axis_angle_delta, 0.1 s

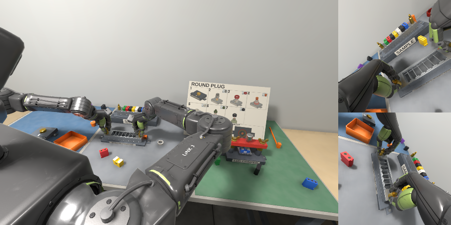R 514 39 945, 0 0 -100, 42 91 0, 7, tips 15 35 124, 24 57 125, 6 57 125, -10 40 63, -21 39 57. L 469 211 946, 1 -1 -100, -97 -25 -1, 7, tips 15 -35 124, 23 -57 125, 7 -57 125, -10 -40 62, -21 -40 56. Base. Camera -27 -326 1463, 79 31 -52, 37 -93 2

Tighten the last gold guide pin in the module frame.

right position: 0.0 0.1 0.0; rotation: 0.00 0.00 -1.00 12.9; gripper: 0.0; thumb: 0.1 1.9 -0.6; index: -0.2 -0.8 -0.3; middle: 0.0 -1.0 -0.4; ring: 0.0 0.0 -0.2; little: 0.1 0.1 -0.2
left position: 0.0 0.0 0.1; rotation: 0.00 -0.03 -1.00 13.0; gripper: 0.0; thumb: 0.3 -2.5 -1.0; index: -0.2 1.2 -0.5; middle: -0.1 1.0 -0.5; ring: 0.0 0.0 -0.3; little: 0.1 -0.1 -0.2
base: 0.0 0.0 0.0
